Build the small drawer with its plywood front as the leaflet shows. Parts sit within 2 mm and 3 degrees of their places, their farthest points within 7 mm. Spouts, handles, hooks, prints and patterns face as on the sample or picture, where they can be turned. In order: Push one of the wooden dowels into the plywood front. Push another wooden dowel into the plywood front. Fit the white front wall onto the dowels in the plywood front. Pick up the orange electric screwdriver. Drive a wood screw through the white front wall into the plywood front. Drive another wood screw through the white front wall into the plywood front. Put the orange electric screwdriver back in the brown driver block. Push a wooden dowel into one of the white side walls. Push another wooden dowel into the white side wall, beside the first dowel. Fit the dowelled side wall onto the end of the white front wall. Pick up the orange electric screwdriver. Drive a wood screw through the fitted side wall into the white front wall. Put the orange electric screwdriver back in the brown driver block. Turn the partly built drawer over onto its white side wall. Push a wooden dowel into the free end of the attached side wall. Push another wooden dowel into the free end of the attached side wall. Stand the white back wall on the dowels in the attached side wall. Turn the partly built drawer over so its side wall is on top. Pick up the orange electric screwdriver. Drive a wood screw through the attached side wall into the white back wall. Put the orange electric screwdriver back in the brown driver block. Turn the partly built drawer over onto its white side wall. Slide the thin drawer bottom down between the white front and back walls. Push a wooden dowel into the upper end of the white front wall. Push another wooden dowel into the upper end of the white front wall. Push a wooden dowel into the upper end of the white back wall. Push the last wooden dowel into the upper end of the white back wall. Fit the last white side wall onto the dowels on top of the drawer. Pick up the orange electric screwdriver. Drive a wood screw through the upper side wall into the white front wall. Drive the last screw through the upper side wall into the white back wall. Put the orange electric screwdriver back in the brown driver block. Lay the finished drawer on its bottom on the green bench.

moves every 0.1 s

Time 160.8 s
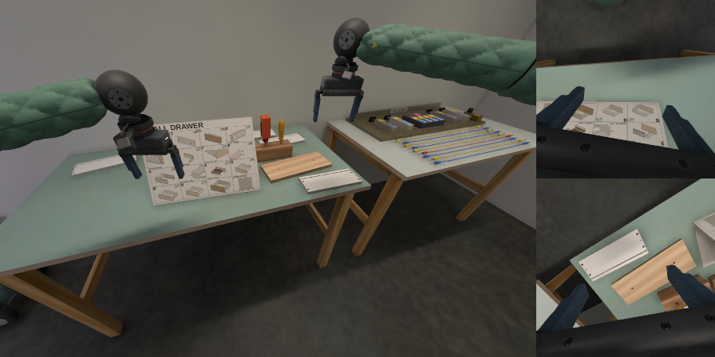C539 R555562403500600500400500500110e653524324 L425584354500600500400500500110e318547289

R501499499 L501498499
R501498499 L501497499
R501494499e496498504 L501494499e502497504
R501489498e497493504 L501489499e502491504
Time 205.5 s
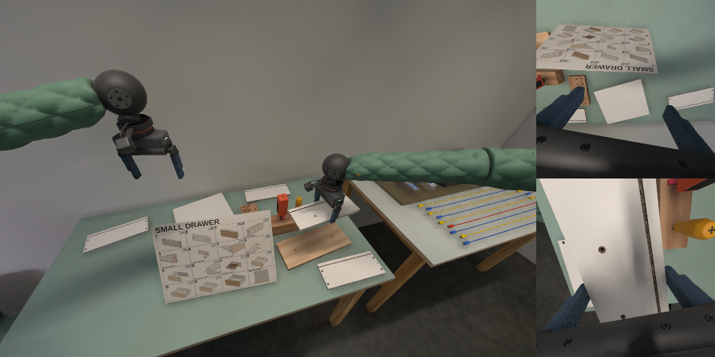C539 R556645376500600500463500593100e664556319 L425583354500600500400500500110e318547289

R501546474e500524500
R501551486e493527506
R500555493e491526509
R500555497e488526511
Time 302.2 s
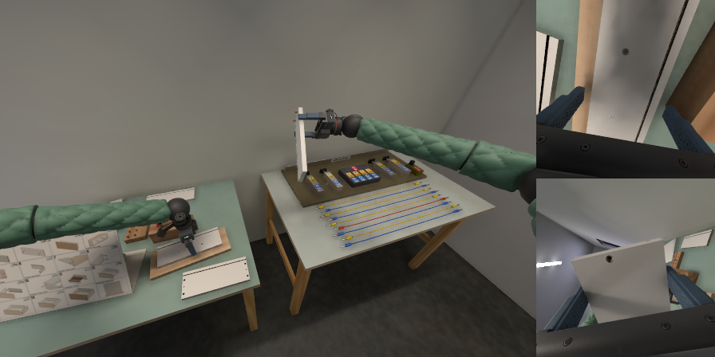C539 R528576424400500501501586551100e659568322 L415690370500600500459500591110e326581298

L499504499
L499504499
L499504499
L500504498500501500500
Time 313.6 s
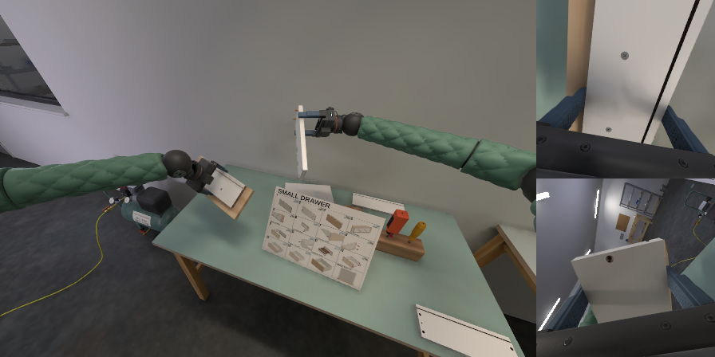C539 R528575424400500501501586551100e660566321 L450628401537576553556436553100e326566301

L518507512515512503500
L517506512515512503500
L517507513515511504500e512512515
L518507513515511504500e513512516
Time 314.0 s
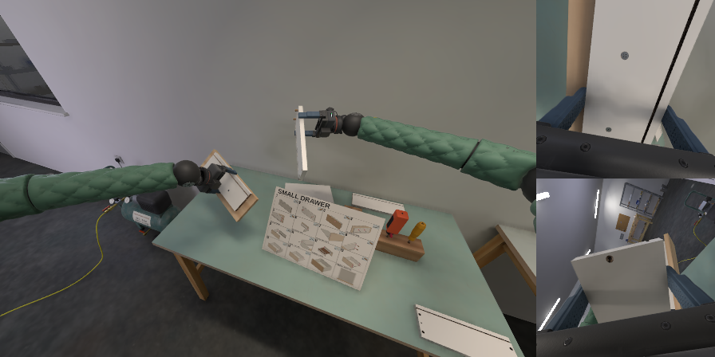C539 R528575424400500501501586551100e660567321 L458633407543566561567431528100e329572305

L517507513515510504500e513515515
L517508512516510504500e514520514
L517506512516509505500e514519514
L516506512516508505500e515522513
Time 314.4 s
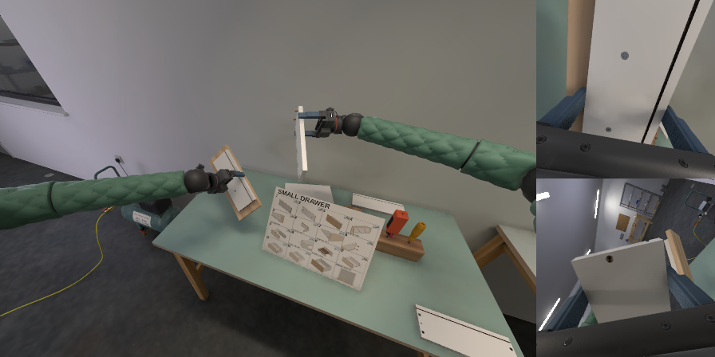C539 R528575424400500501501586551100e660566321 L464638413548555568574433502100e333578309

L517507512517508505500e516524513
L516507512517508505500
L517506512517508506500
L516506512517507506500
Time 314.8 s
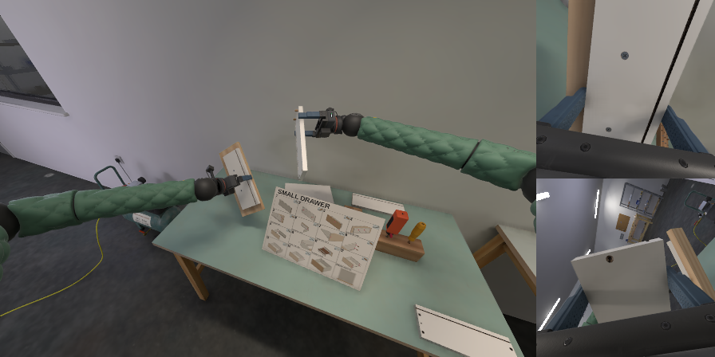C539 R528575424400500501501586551100e660566321 L472642419552542574578442478100e338588312

L517507513517506506500
L516507513517505506500
L517506512517505506500
L516506512518505506500
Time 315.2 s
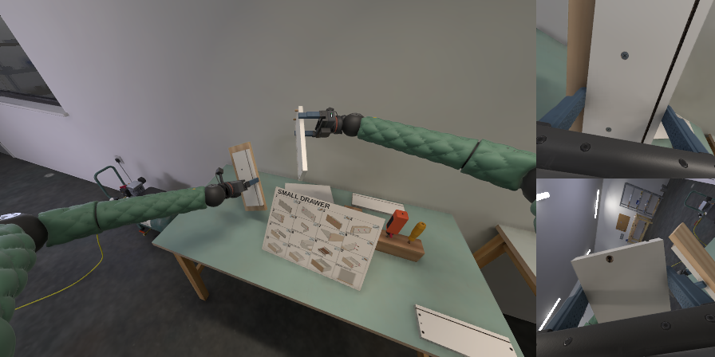C539 R528575424400500501501586551100e659566321 L479646425555529578580457459100e344601314

L516506512518504507500
L516507512518503507500
L516506512518503506500
L515507512518502507500
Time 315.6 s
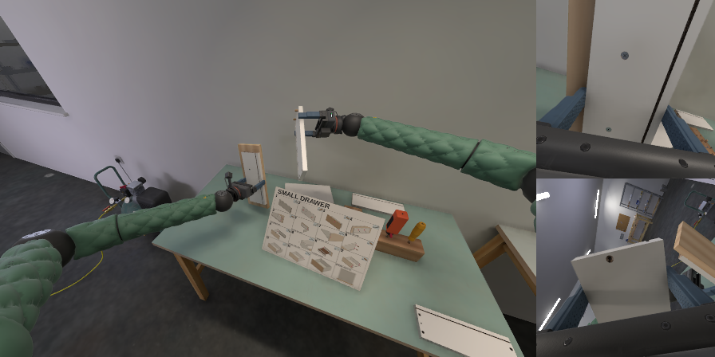C539 R528575424400500501501586551100e659566321 L485650431557514581581478446100e352616313

L515506512517501507500
L515506511516501506500
L511508508513501505500
L507509505510500503500
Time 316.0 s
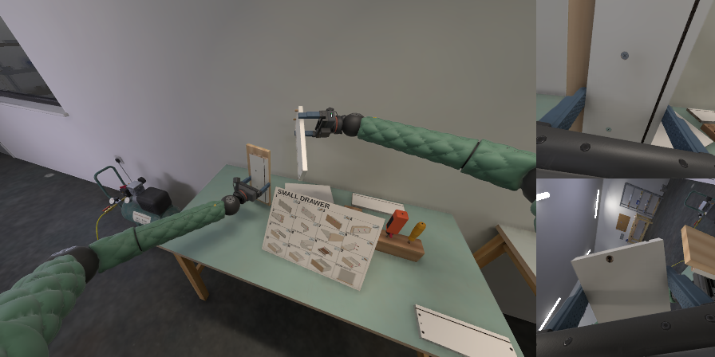C539 R528575424400500501501586551100e659566321 L491655436558503581582498442100e362632310

L503509502
L501511499502500500500
L499505499
hold
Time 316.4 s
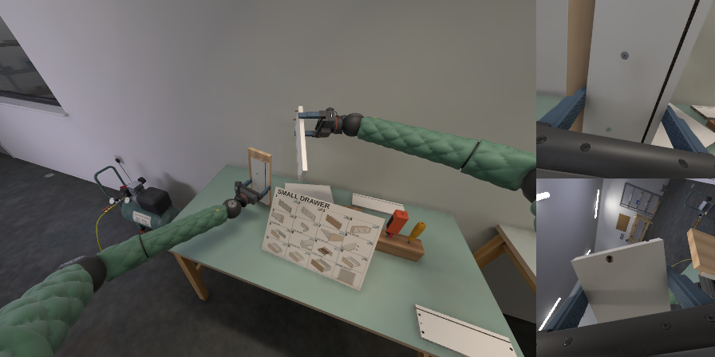C539 R528575424400500501501586551100e659566321 L491659436558501582582500442100e366639307

hold
L499496498502500499500
hold
hold
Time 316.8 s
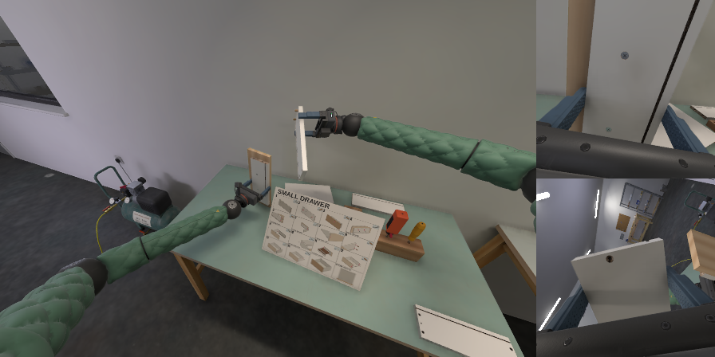C539 R528575424400500501501586551100e659566321 L491660436558500582582500442100e367641306

hold
hold
L499498500e513507498
L499501500e514509496
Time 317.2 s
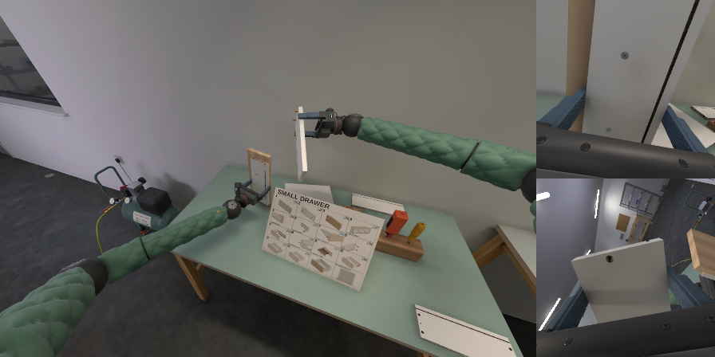C539 R528576424400500501501586551100e659567321 L491661437558500582582500442100e367642306

L498503499501499500500e514512495
L498504498e512514496
L498499499e511511498
Le510508499
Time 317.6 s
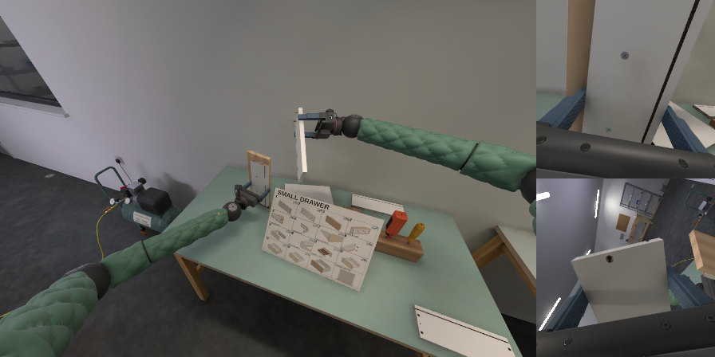C539 R528577424400500501501586551100e659567321 L491663437557500582582500443100e369644304

hold
hold
R495499499498500498500
R490499499496500495500
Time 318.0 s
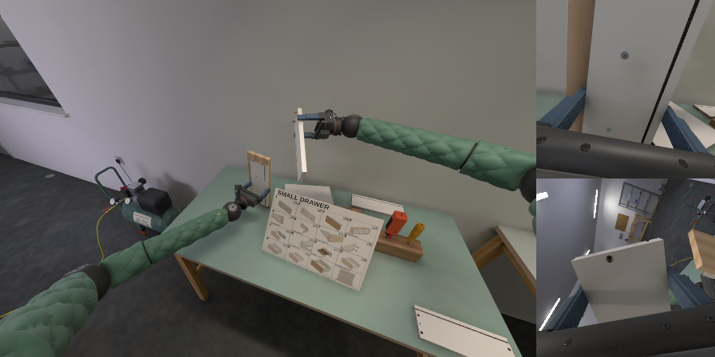C539 R527577424400501501501586551100e659567322 L491664437557500582582500443100e369645304

R484499498493500491500
R480500498491501488500
R477501498490502486500
R476501499489502485500
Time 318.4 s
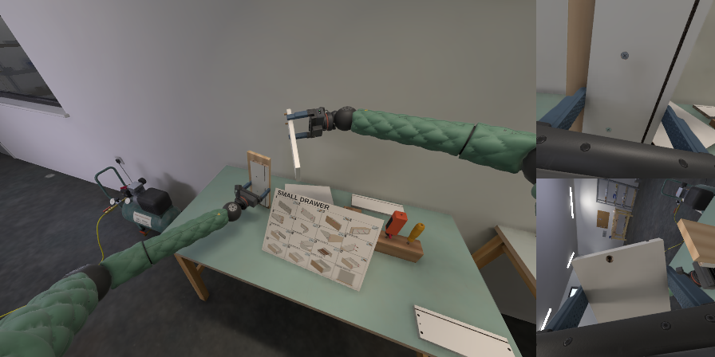C539 R519578424402520501518590538100e655556326 L491664437557500582582500443100e369645304

R476501499489503485500
R476502498489503484500
R476502498489504484500e469455520
R478503498489505484500e466454519
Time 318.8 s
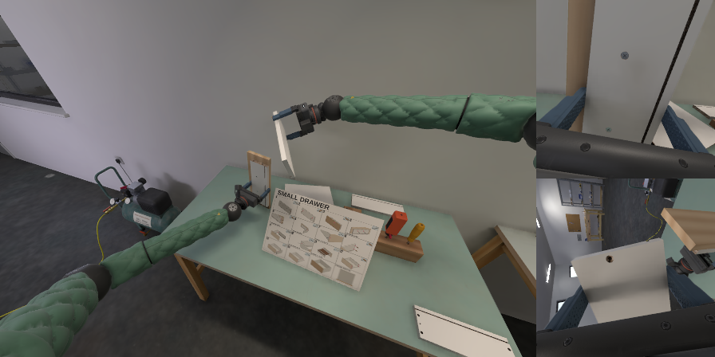C539 R510580424408538501537589525100e647537331 L491664437557500582582500443100e369645304

R479504498490505484500e464458518
R480506498490505485500e461459517
R481507499490506485500e457459517
R483508499491507485500e456462515
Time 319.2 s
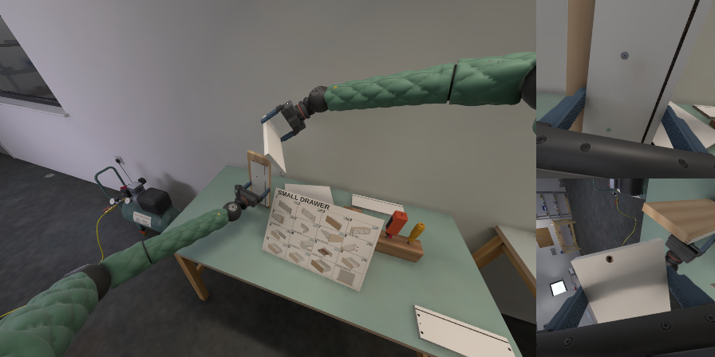C539 R501584424420560501560580506100e634517336 L491663437557500582582500443100e369645304

R484509498491507484500e453465515
R485510498491507484500e451467514
R485512498492508484500e448470514
R487514498493508485500e452480513
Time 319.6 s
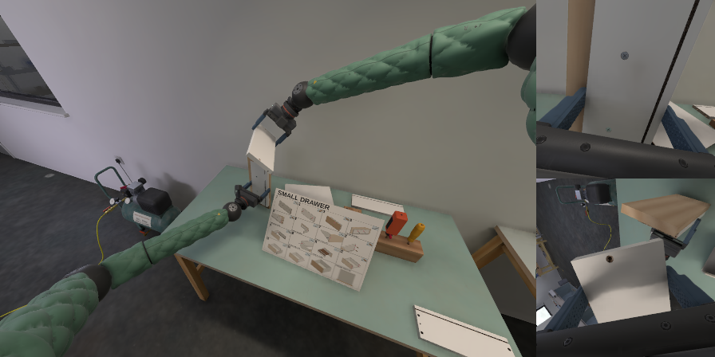C539 R495590424436577502576564490100e616500339 L491664437557500582582500443100e370645304

R488515498493509485500e454488514
R490516498493509485500e457495514
R491517498494509485500e456498515
R492519499494510485500e457502515
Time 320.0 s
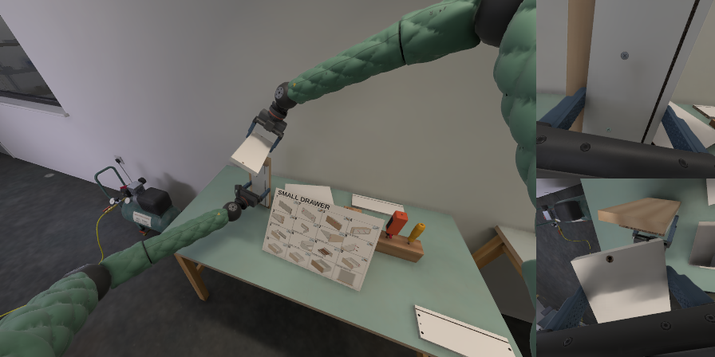C539 R490598424454589501586545474100e600492342 L491663437557500582582500443100e370645304

R492519498495510485500e457505515
R492520498495510485500e457508515
R493519498496510485500e459511515
R493519498497511485500e460514515
